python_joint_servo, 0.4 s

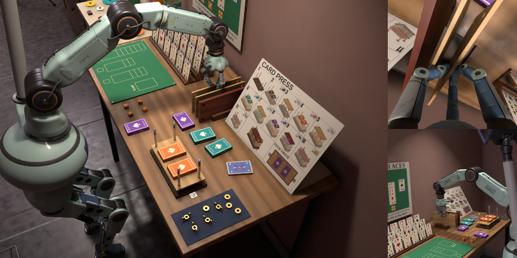R joints 6 41 62 -6 67 -92, 609 -93 105, -1 -12 -99, 1 99 -12, 1, tips 0 -13 146, 6 4 145, -4 4 146. Torso joints 227. Base. Camera -28 -1146 1079, 32 63 -71, 89 -45 0
arm.servo_j([0.102, 0.723, 1.081, -0.112, 1.164, -1.613])
arm.gripper.move(0.001)
arm.move_thumb(0.000, -0.013, 0.146)
arm.move_index(0.006, 0.004, 0.145)
arm.move_middle(-0.004, 0.004, 0.146)
torso.move(0.227)
base.move(0.000, 0.000, 0.000)

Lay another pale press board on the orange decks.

arm.servo_j([0.098, 0.684, 1.059, -0.111, 1.221, -1.612])
arm.gripper.move(0.035)
arm.move_thumb(0.000, 0.016, 0.127)
arm.move_index(-0.026, -0.014, 0.115)
arm.move_middle(0.027, -0.016, 0.114)
